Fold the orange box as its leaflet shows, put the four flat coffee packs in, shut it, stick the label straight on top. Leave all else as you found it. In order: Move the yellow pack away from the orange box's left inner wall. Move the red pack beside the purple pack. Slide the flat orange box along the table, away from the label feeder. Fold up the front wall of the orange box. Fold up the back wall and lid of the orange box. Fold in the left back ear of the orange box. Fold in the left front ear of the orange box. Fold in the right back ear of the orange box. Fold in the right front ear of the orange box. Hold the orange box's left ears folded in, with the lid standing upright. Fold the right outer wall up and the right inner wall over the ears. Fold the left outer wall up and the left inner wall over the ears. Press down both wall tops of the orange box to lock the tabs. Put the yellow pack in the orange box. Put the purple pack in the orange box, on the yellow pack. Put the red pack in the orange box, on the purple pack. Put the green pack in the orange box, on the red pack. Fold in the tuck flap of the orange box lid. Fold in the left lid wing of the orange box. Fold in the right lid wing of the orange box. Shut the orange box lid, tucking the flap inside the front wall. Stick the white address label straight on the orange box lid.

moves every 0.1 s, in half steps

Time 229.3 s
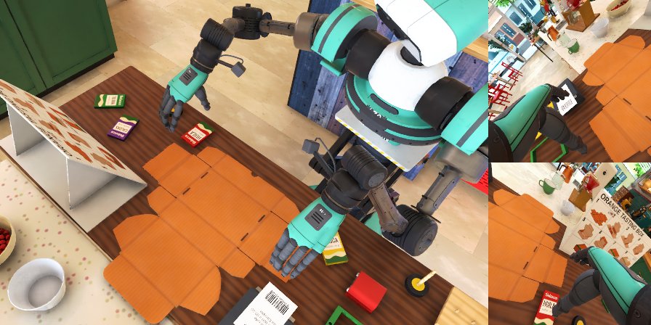C553 R474678419500600501425500434096t515488623i521606624m504606625r487607622l472604602e511665511 L537673330500600499575501566096t515512623i521394624m504394625r487393622l472396602e608691349

hold
R501494502 L500494500
R501482502e502480503 L501482502e504480499
R501466502498500501500e505462504 L501464502498500501500e508464504
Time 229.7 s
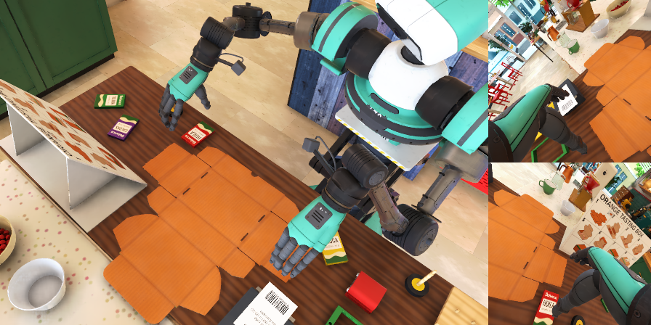C553 R474678419500600501425500434096t515488623i521606624m504606625r487607622l472604602e511664511 L537672330500600500575500566096t515512623i521394624m504394625r487393622l472396602e608690348

R501448502e508448504 L504448502e509448508
R504444502e504446499 L504444502e504444512
R503442500e503446498 L501444502e503442510
R500452500e504450499 L500452500e504448509
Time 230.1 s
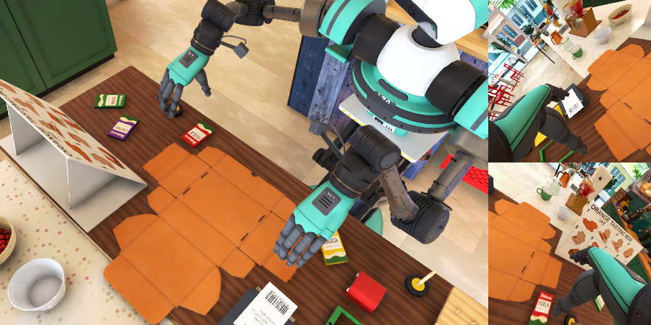C553 R474666420499600500425499434096t515488623i521606624m504606625r487607622l472604602e513654511 L537660330499600499575502566096t515512623i521394624m504394625r487393622l472396602e609678350

R499456498e504454499 L500458500e506452511
R499458498e506454501 L500458500e506454511
R500458500e506452501 L500458500e506452511
R500456500e506452501 L500456500e506452508
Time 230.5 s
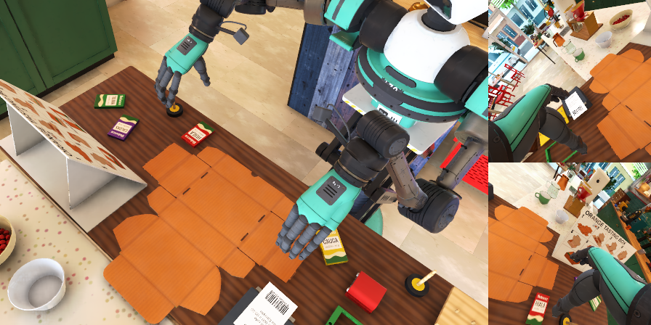C553 R474657419499600500424499434096t515488623i521606624m504606625r487607622l472604602e514644511 L537652330499600499575501566096t515512623i521394624m504394625r487393622l472396602e610668352

R500456500e504452499 L500456500e504452509
R500458500e506452501 L500460500e504454509
R500460500e504452502 L499460498e504454509
R500462500e504452502 L499462498e504454509
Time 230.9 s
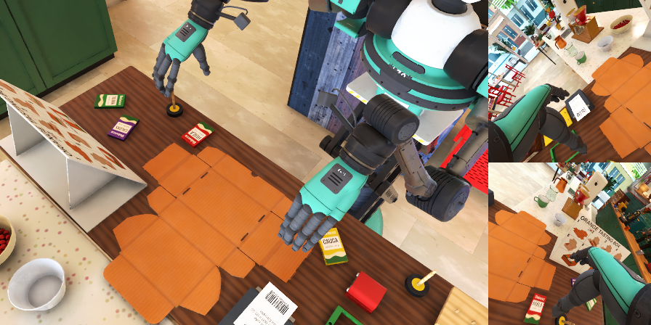C553 R474649419499600500425499434096t515488623i521606624m504606625r487607622l472604602e515634511 L537643330499600499575501566096t515512623i521394624m504394625r487393622l472396602e611659354

R499468498e505452504 L500470500e507460510
R499484498502500499500e504466502 L500484500502500499500e506476508
hold
R500502500
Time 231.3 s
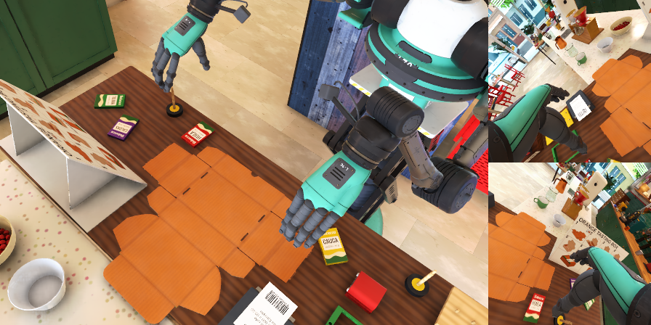C553 R474645419500600501425500434096t515488623i521606624m504606625r487607622l472604602e515627511 L537639330500600500575500566096t515512623i521394624m504394625r487393622l472396602e612653356

L499498498
hold
hold
hold
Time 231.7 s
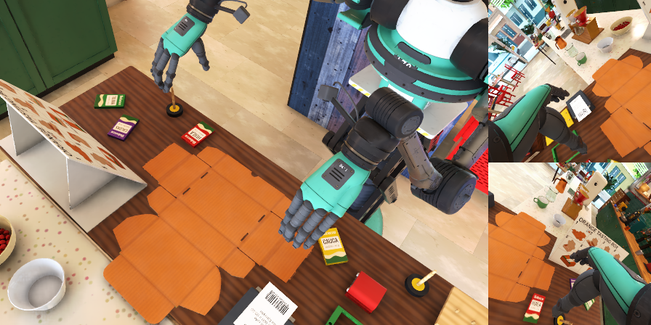C553 R473645419500600501425500434096t515488623i521606624m504606625r487607622l472604602e515628511 L537639329500600500575500566096t515512623i521394624m504394625r487393622l472396602e611653355

B501494503
B502483508
B504470515
B506460520
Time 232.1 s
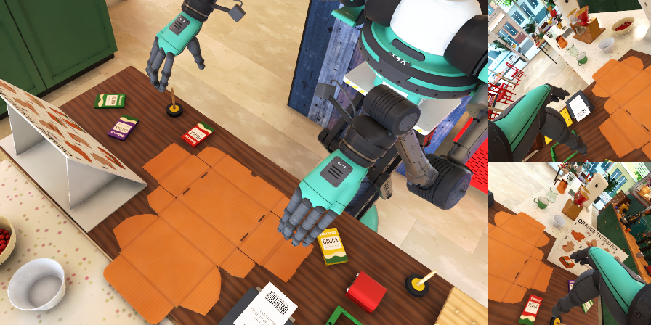C553 R469644419499600501426500432096t515488623i521606624m504606625r487607622l472604602e509628513 L535639332499600500573501568096t515512623i521394624m504394625r487393622l472396602e609653359

B508451524
B509445526
B509442528
B509443528
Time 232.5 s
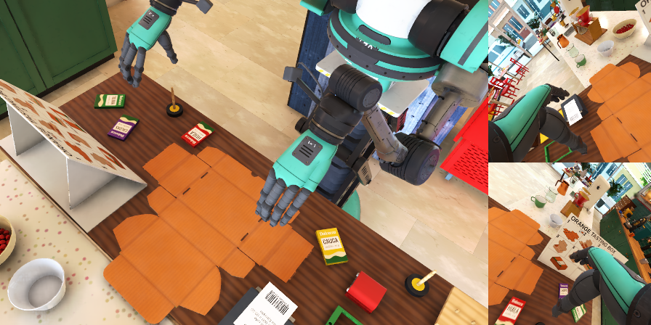C553 R455645423499600501431500428096t515488623i521606624m504606625r487607622l472604602e488628518 L526639340500600500569500573096t515512623i521394624m504394625r487393622l472396602e598653372

B508447526
B507453523
B505462519
B504473513
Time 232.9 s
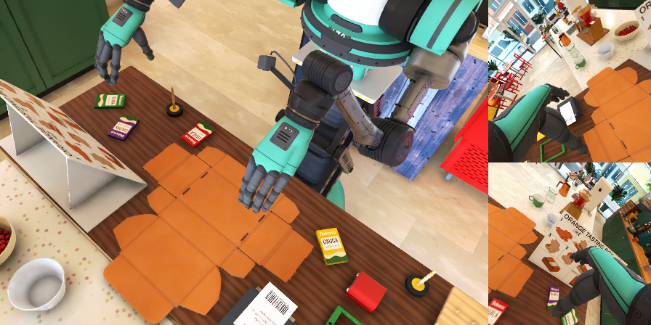C553 R440645425500600501436500423096t515488623i521606624m504606625r487607622l472604602e469628522 L517639347500600499563500577096t515512623i521394624m504394625r487393622l472396602e588653383

B502486507
hold
hold
hold
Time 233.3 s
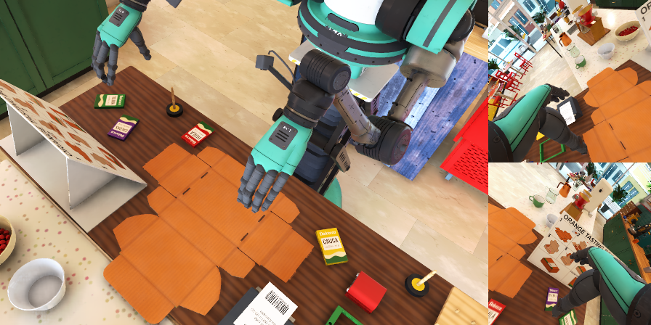C553 R440644424499600501437500422096t515488623i521606624m504606625r487607622l472604602e465628522 L518639346500600500563500578096t515512623i521394624m504394625r487393622l472396602e586653385

hold
hold
hold
hold
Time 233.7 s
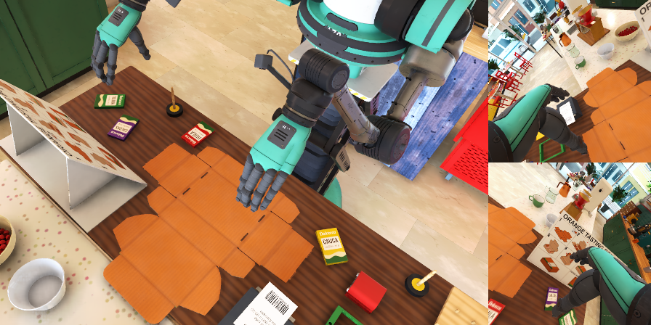C553 R439645425499600501437500422096t515488623i521606624m504606625r487607622l472604602e465628522 L517639347500600500563500578096t515512623i521394624m504394625r487393622l472396602e586653385

hold
hold
hold
hold
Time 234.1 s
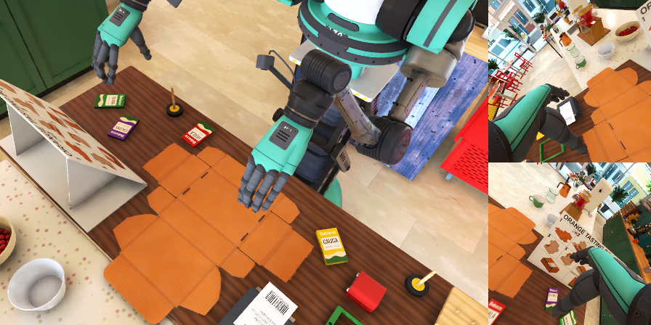C553 R440645424499600501437500422096t515488623i521606624m504606625r487607622l472604602e465628522 L517639347500600500563500578096t515512623i521394624m504394625r487393622l472396602e586653385

R502502499499500498500
R508504497498500494500
R517506492496498488500
R523508490494498482500
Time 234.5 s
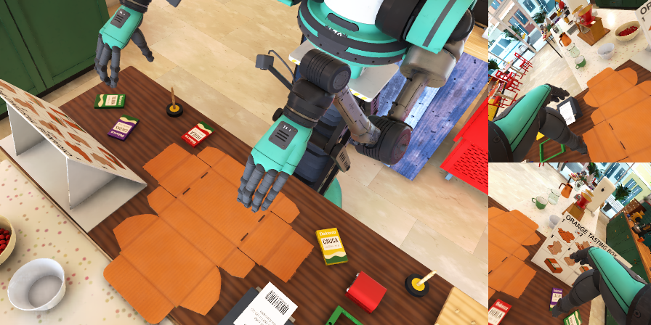C553 R441645424503600500437502422096t515488623i521606624m504606625r487607622l472604602e465628522 L517639347500600500563500578096t515512623i521394624m504394625r487393622l472396602e586653385

R530512487491500479500
R536514485489500473500
R545512483489500466500
R551510481486500458500e502504506
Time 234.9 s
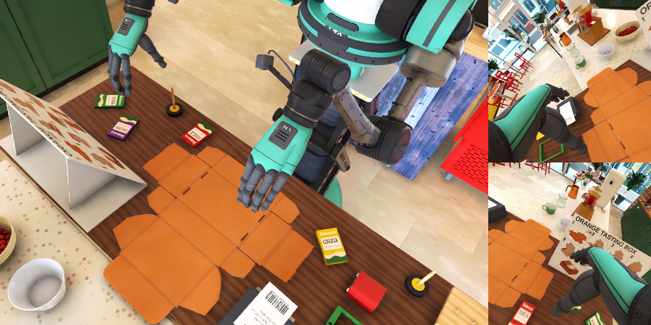C553 R451648420525596492439510422096t515488623i521606624m504606625r487607622l472604602e465630522 L517639347500600500563500578096t515512623i521394624m504394625r487393622l472396602e586653385

R559508478485502454500e502504506
R561502478484504447500e503508508
R564494479484504439500e504512505
R564486479483506435500e505514506
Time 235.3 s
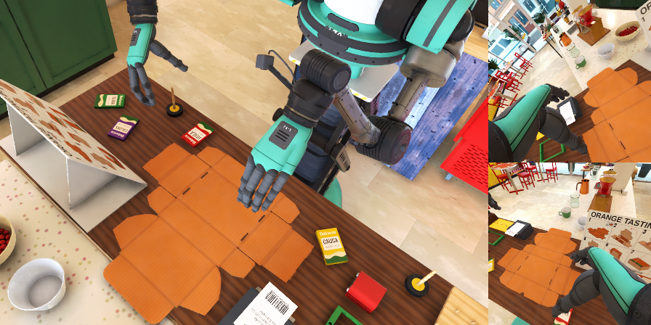C553 R463648415554582482442522421096t515488623i521606624m504606625r487607622l472604602e466631523 L517639347500600500563500578096t515512623i521394624m504394625r487393622l472396602e586653385

R561476478484510429500e505514506
R556466477484514424500e506514508
R547456479487516417500e506516508
R534446482488516411500e506516508
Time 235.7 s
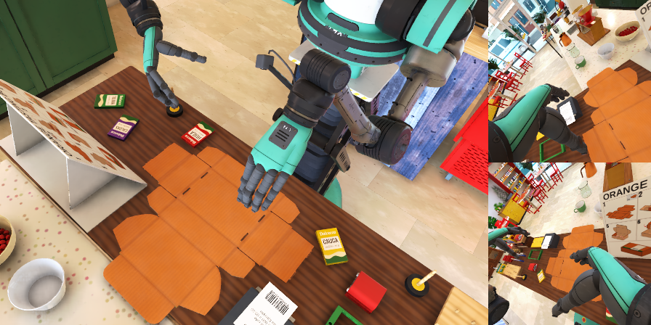C553 R477639410588535467454544423096t515488623i521606624m504606625r487607622l472604602e467634525 L517639347500600500563500578096t515512623i521394624m504394625r487393622l472396602e586653385

R518440484490518407500e507516510
R499434486491520403500e509516511
R482434486495522398500e509516511
R461438489498522396500e509518511
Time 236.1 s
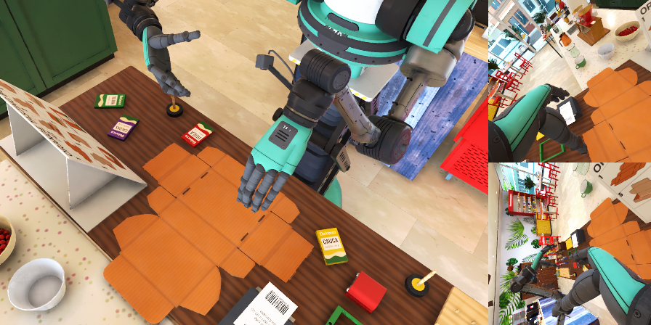C553 R476624406584472454481564426096t515488623i521606624m504606625r487607622l472604602e468637527 L517639347500600500563500578096t515512623i521394624m504394625r487393622l472396602e586653385

R441440489499522393500e509516511
R429444489499522393500e506508511
R426450486501522393500e503502508
R428458482505520395500e501498504
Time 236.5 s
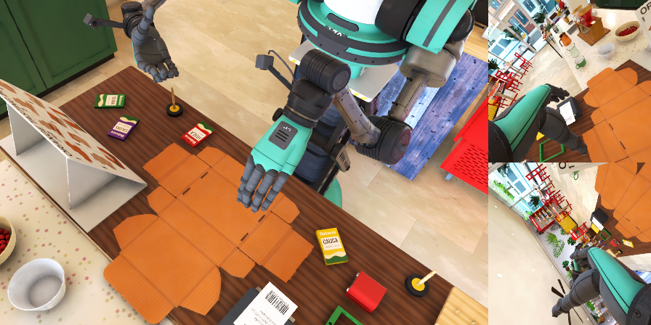C553 R460611403536426443518565426096t515488623i521606624m504606625r487607622l472604602e470639529 L517639347500600500563500578096t515512623i521394624m504394625r487393622l472396602e586653385

R432470477508516398500e498492501
R437488473512514397500e495488496
R444510473518514398500e494486499
R451536475523512399500e496486501
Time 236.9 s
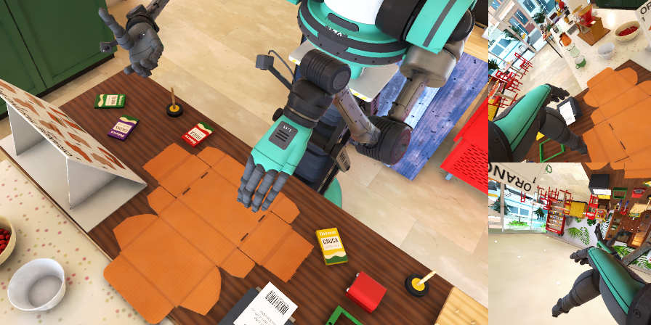C553 R445610397474428435551547428096t515488623i521606624m504606625r487607622l472604602e469637528 L517639347500600500563500578096t515512623i521394624m504394625r487393622l472396602e586653385

R456562478531512398500e497486502
R459586486537516396500e497486502
R468608497543518399500e498490504
R482618509547518404500e499492506
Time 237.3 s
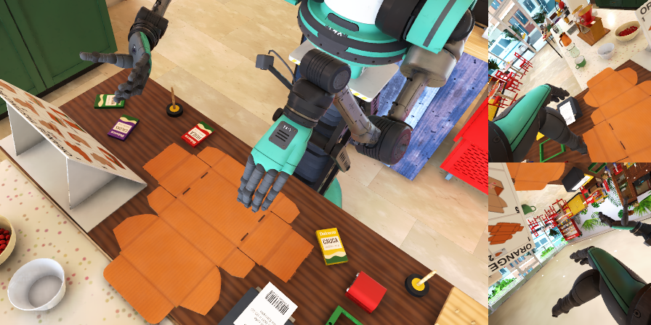C553 R436627395435473429566525430096t515488623i521606624m504606625r487607622l472604602e468635529 L517639347500600500563500578096t515512623i521394624m504394625r487393622l472396602e586653385

R498620524550518411500e501496504
R517614535552516417500e501496504
R536606543552512423500e501498504
R552592548551508428500e500500503
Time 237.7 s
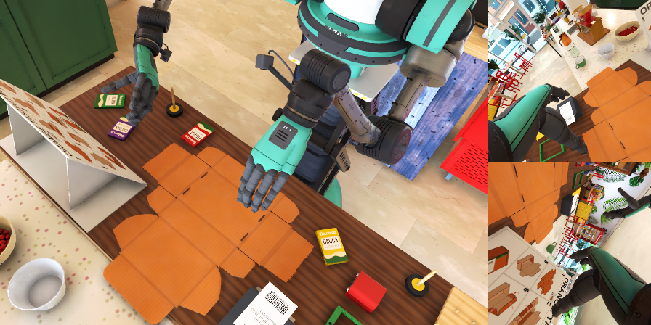C553 R438653402430539440568510428096t515488623i521606624m504606625r487607622l472604602e469634530 L517639347500600500563500578096t515512623i521394624m504394625r487393622l472396602e586653385

R564580554549504432500e501500504
R572566558547502439500e501500502
R575550561545500443500
R575538561542496450500
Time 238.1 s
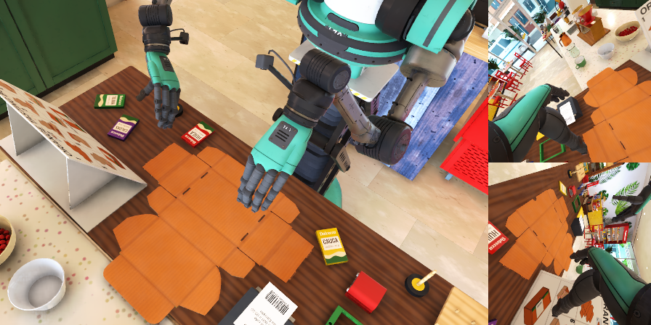C553 R455670416459584464570503428096t515488623i521606624m504606625r487607622l472604602e469634531 L517639347500600500563500578096t515512623i521394624m504394625r487393622l472396602e586653385

R572526558540494454500
R567516555537494459500
R560508552533494464500
R549502548528494471500
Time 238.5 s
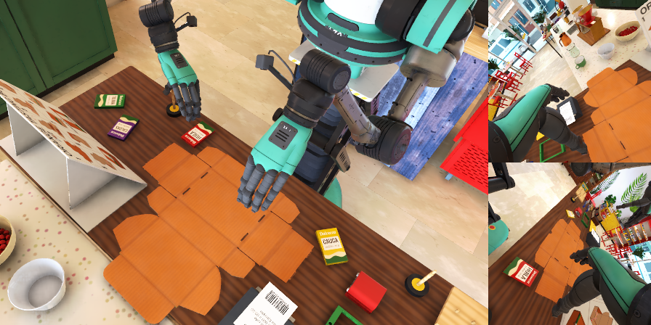C553 R468674427483597483573501431096t515488623i521606624m504606625r487607622l472604602e469633531 L517639347500600500563500578096t515512623i521394624m504394625r487393622l472396602e586653385

R542498541525492476500e500504500
R534496534520494480500e500508497
R526496528516494485500
R517496519510496490500
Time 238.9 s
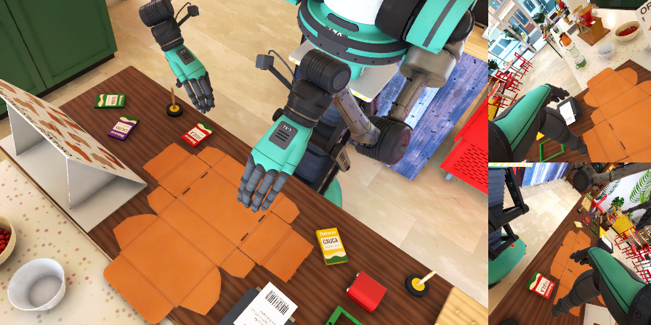C553 R477673436498600498576500435096t515488623i521606624m504606625r487607622l472604602e469634532 L517639347500600500563500578096t515512623i521394624m504394625r487393622l472396602e586653385

R510498510505498494500
hold
hold
hold
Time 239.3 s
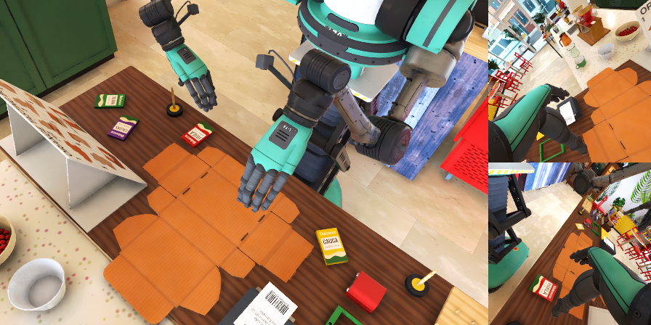C553 R478673436500600500576500435096t515488623i521606624m504606625r487607622l472604602e469634532 L517639347500600500563500578096t515512623i521394624m504394625r487393622l472396602e586653385

R500508500t500501500r500497500l500498501 L538536501500516500500t500499500r500503500l500502501e557530489
R500518500t500510503i500495502m500497501r500494500l500496502 L578572503500530500500t500491503i500505502m500503501r500506500l500504502e602562492
R502524499501500502500t500502501i500498501m500498500r500498500l500499501 L602594502500540500500t500499501i500502501m500502500r500502500l500501501
R503522500t500505501i500495501m500493500r500495500l500497502 L604592504503540500500t500495501i500505501m500507500r500505500l500503502
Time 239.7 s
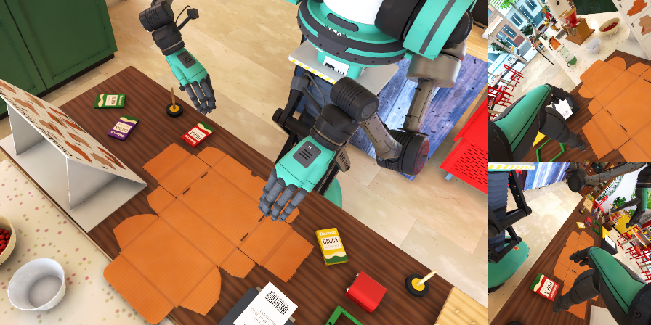C553 R478677436500600500576500435096t515493624i521603625m504604626r488603622l472602604e469634532 L532653347500600499577501563096t515508624i521397625m504396626r487397622l472398604e602663384

R500522500t500503499i500496500m500496499r500495500l500496502 L602592505503540500500t500496500i500504500m500504499r500505500l500504502
R498524501t500504500i500495500m500494500l501493503 L599592505503540500500t500495500i500505500m500506500l501507503
R498524501i500495499m500495500r500495500l500498501 L599592505500540500500i500505499m500505500r500505500l500502501
R500524500t500504500m500495500r500495500l500498501 L601592503502540499500t500496500m500505500r500505500l500502501
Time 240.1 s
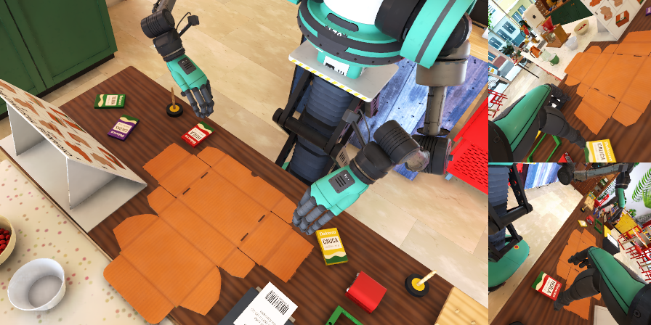C553 R477681437500600500576500436084t515497625i521594628m504598625r488597622l472596606e470635532 L549669348499600499591501542084t515503625i521406628m504403625r488403622l472404606e625674393

R500524500t500507499i500498498m500495500r500495500l500495502 L602592505502540499500t500493499i500502498m500505500r500505500l500505502e593524559
R502522499t500494499i500501499m500495500r500495500l500499501 L594586504502538499500t500494499i500499499m500505500r500505500l500501501
R500514500i500498499m500495500l500498501 L561556504500524500500t500497499i500502499m500505500l500502501
Rt500511500i500496500m500498500l500498501 Lt500493500i500504500m500503500l500502501
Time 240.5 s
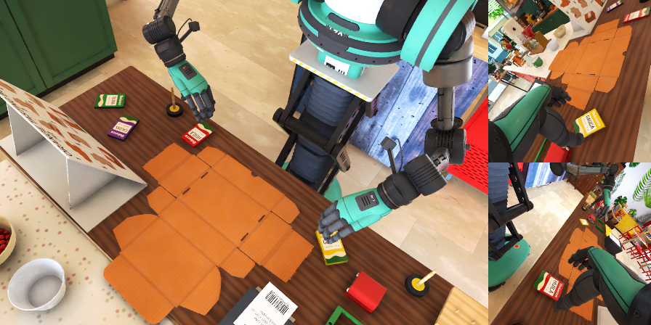C553 R478685436500600500577500436082t515494625i521591625m504591625r488590622l472594607e470636532 L567685349499600499598501519072t515496624i521409625m504409625r488410622l472406607e641678403

Rt501531499i500489500m500496500 Lt501481500i500511500m500505500
Rt500501499i500499500m500499500l500499500 L497500500t500497500i500502500m500501500l500501500
Rt500494499i500502500l500499500 Lt500506500i500498500l500501500
R500512500t500492499i500502500m500498500r500497500l500498500 L502514496t499511500
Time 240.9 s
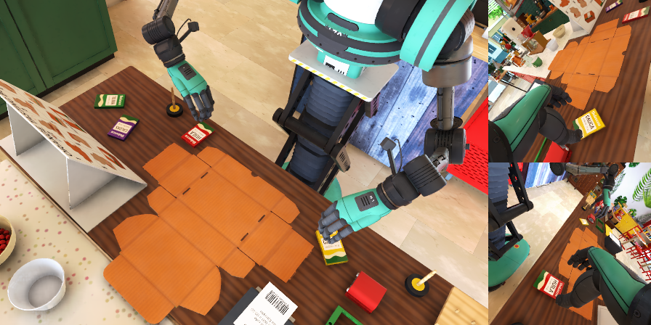C553 R477685436500600500577500436069t515504625i521588626m504589625r488590622l473589609e470636532 L567685349500600500598500519065t515492625i521412626m504411625r488410622l473411609e641678403

R500538500t500499499i500502500m500501500r499500500l500502499 L501538489l500498499
R500560500r500501500 L501560484
R497566500m500501500 L499566483
R497566500 L499566483
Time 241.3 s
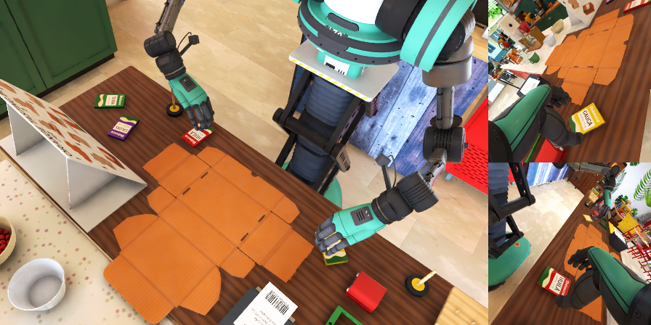C553 R477695437500600500577500436069t515505624i521589626m504590625r487590622l473588610e471640531 L567695346500600500598500519069t515495625i521411626m504411625r488410622l473412610e642679406

R497566500500502500500 L501566484
R498564501 L500566487
R498564501 L501566494
R500552500 L502552499
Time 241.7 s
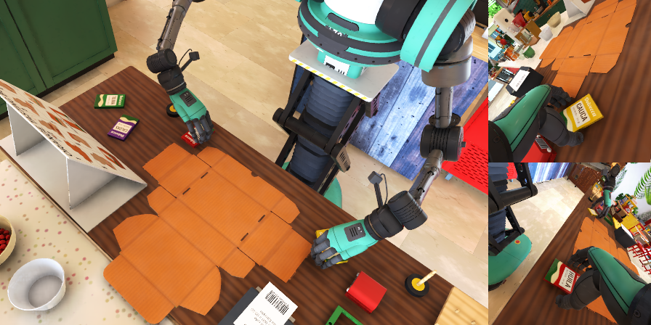C553 R477710437500600500576500435070t515504624i521589626m504589625r488590622l473588610e472645530 L566709343499600500598501519070t515496625i521411626m504411625r488410622l473412610e642680408

R500528500 L500528500
hold
L503522500
Lm500499501
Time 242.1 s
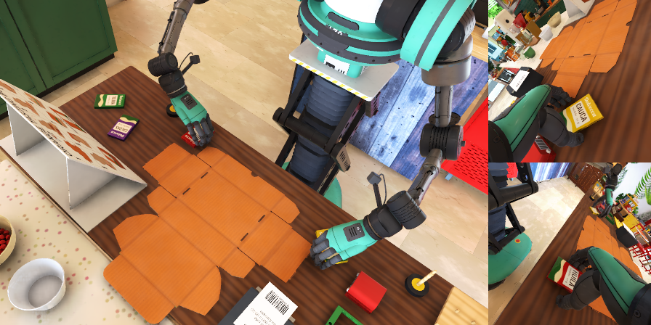C553 R477712437500600500576500435069t515504624i521589626m504589625r488590622l473588610e473646529 L566710343499600499598501519070t515496624i521411626m504411625r488410622l473412610e642680408

Lt500499500i500499500
R499510498t500500501 L504514499
R499518498 L503508498
R499520498 L502506496t500499500i501499500m500499501
hold
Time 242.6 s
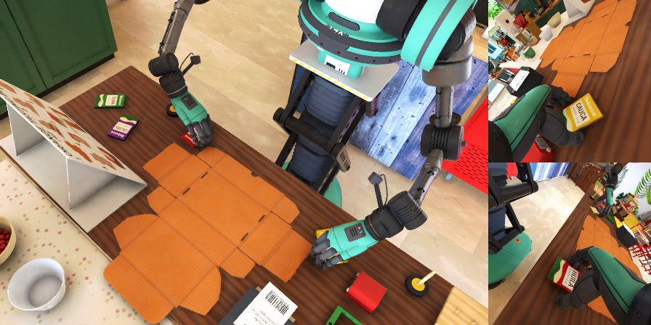C553 R477712437499600500576501435070t516503625i521588626m504588625r488590622l473588610e473646529 L567709343499600499598501519070t515495624i521410626m504410625r488410622l473412610e642680408

Rm499502501 Li500501500
Lt499501500i500501500
Ri500501500m499503501
R500516500i500502500 Lm499501501
R502506496t499502500
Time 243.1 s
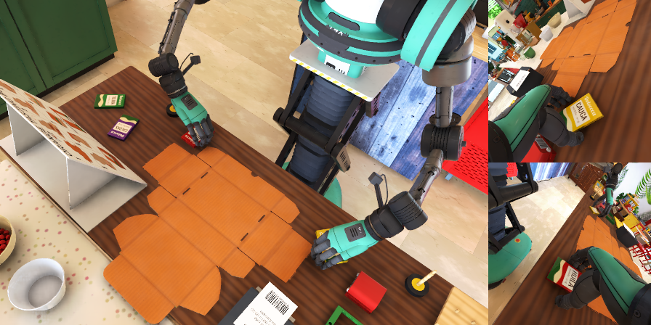C553 R477712437499600500576501435070t516503625i521588625m504588625r488590622l473588609e473646529 L567709343499600499598501519069t516495624i521411626m505410625r488410622l473412610e642680408

R504502495t499504500i500496500m500496501r500495500l499498500 Lt499495500i500505500m499505500r500505500l499502500
Ri500496500m500495500l499498500 Ll499502500
Ri500496500m500495500r500495500l499499499 Lm500505500r500505500l499501499
Rt500504500i500496500m500495500r500495500l499502499 Lt500495500i500505500m500505500r500505500l499498499
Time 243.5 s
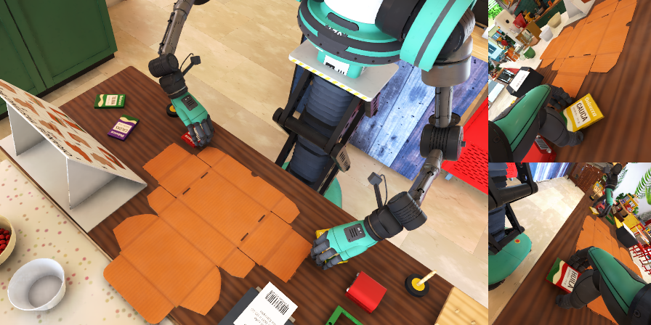C553 R478712436499600500576501435065t515505625i521585626m504584625r488585622l473583611e473646529 L566709343499600499598501519065t515494624i521415626m504413625r488415622l473417611e642680408

Ri500495500m500495500r500495500l499503498 Lt500495500m500505500r500505500l499497498
R500502500m500495500r500495500l499504498 Lt500495500i500505500m500505500r500505500l499495498
Rt500504500i500495500m500495500r500495500l499508498 Lt500494500i500505500m500505500r500505500l499492498
Rt500505500i500495500m500495500r500495500 Lm500505500r500505500
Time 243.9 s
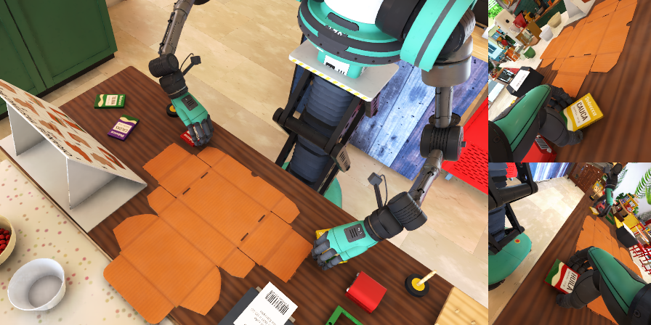C553 R478712436499600500576501435059t515506625i521581626m504579625r488579622l473584611e473646529 L567709343499600499598501519059t515491624i521418626m504417625r488421622l473416611e642680408

Ri500495500m500495500r500495500 Lt500494500i500505500m500505500r500505500
Rt500505500i500495500m500495500r500495500 Lt500499500m500505500r500501500
Rt500501500i500495500m500499500r500495500 Lm500505500r500499500
Ri500495500m500501500r500495500 Li499505500m500505500
